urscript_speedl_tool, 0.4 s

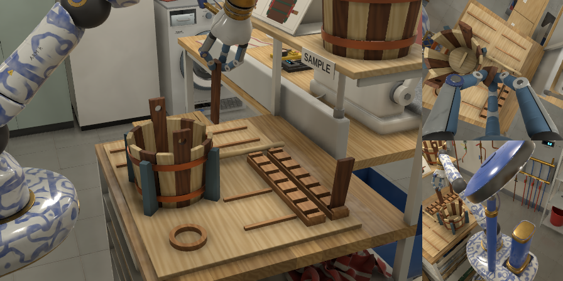R 14 357 1112, -23 88 42, 93 6 36, 5, tips 0 -19 146, 6 4 145, -5 4 146. Base. Camera 1565, -1 44 90, 100 2 0

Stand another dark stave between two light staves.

speedl(in_tool([-0.020, -0.027, 0.042, 0.03, 0.01, 0.01]), a=5)
rq_move(246)
set_thumb([0.000, 0.000, 0.000])
set_index([0.000, 0.000, 0.000])
set_middle([0.000, 0.000, 0.000])
set_base([0.000, 0.000, 0.000])
